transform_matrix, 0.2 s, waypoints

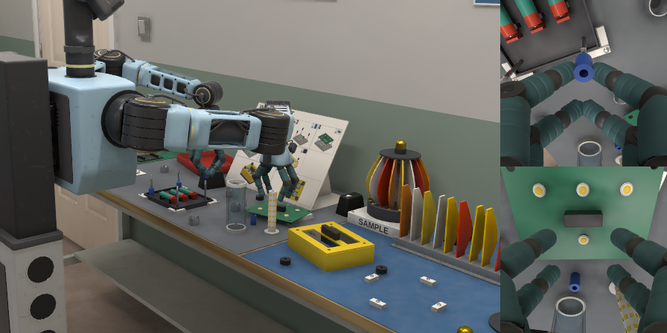R 566 -91 73, 0 0 -100, 22 -98 0, 43, tips 18 -30 131, 19 30 131, -19 30 131, -19 -30 131. L 484 103 105, 0 0 -100, 93 -36 0, 9, tips 18 12 131, 19 -12 131, -19 -6 128, -19 5 128. Base. Camera -610 -1321 604, 64 72 -26, 75 -66 2
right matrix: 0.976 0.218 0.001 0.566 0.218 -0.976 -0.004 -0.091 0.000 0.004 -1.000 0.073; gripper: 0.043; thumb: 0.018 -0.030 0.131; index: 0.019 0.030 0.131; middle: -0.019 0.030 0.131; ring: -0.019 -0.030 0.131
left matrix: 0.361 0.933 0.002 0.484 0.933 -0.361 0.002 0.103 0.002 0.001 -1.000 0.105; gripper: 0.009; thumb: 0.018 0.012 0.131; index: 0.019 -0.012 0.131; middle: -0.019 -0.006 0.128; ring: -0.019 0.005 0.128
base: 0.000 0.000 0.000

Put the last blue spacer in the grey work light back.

right matrix: 0.976 0.218 0.001 0.566 0.218 -0.976 -0.005 -0.091 -0.001 0.005 -1.000 0.058; gripper: 0.044
left matrix: 0.361 0.933 0.002 0.484 0.933 -0.361 0.002 0.106 0.002 0.001 -1.000 0.097; gripper: 0.000; thumb: 0.018 -0.002 0.125; index: 0.019 0.012 0.117; middle: -0.019 0.010 0.119; ring: -0.019 -0.012 0.119
